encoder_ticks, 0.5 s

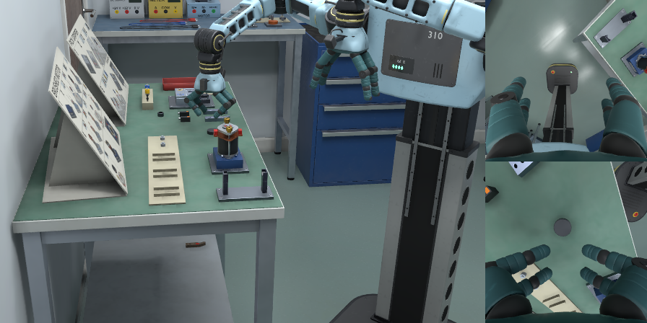R joints 62 115 -81 112 -85 70 73, 283 -537 61, 2 1 -100, -25 97 1, 38, tips 18 -27 112, 19 27 112, -19 27 112, -19 -27 112. L joints 107 6 -80 84 -74 103 -9, 408 -52 273, 0 0 -100, 0 -100 0, 112, tips 19 66 131, 19 -66 131, -19 -66 131, -19 66 131. Torso joints 747. Base. Camera 1591 556 657, -74 -55 -40, -60 80 2
2756,3358,1127,3327,1085,2841,2873,38,18,-27,112,19,27,112,-19,27,112,-19,-27,112,3260,2116,1138,3000,1200,3221,1945,112,19,66,131,19,-66,131,-19,-66,131,-19,66,131,747,0,0,2048

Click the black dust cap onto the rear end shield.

2725,3333,1075,3299,1060,2772,2869,38,18,-27,112,19,27,112,-19,27,112,-19,-27,112,3260,2116,1138,3000,1200,3221,1945,112,19,66,131,19,-66,131,-19,-66,131,-19,66,131,747,0,0,2048
